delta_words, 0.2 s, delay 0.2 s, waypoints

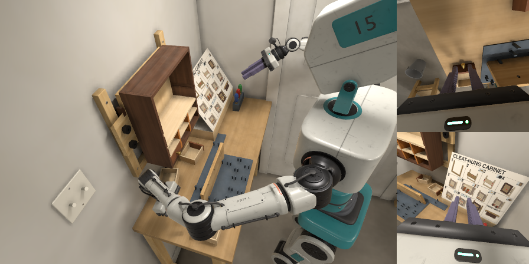R 156 731 1118, -85 53 -3, -3 0 100, 24. L -162 979 485, 39 91 -14, 34 0 94, 32. Base. Camera 1040, -8 70 71, 99 11 0

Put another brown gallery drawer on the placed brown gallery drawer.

R left 1 down 1 near 1 tipaway 0 L right 5 down 10 tipaway 0 B500500500
